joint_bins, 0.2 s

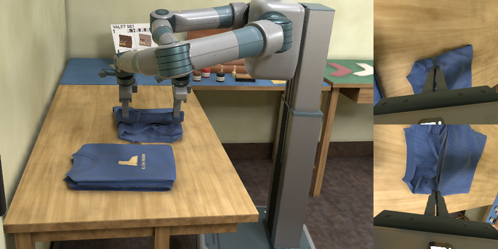R joints 86 -11 -107 100 89 -98 104, 409 84 93, 6 -41 -91, 13 -90 41, 4. L joints 84 40 -100 102 91 -55 -113, 612 113 93, 5 -40 -91, 13 -90 41, 5. Torso joints 743. Base. Camera 395 1753 710, -2 -93 -37, -100 0 5

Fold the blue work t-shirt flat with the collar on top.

124 124 125 121 126 129 126 0 125 131 125 128 127 135 123 0 127 128 128 128
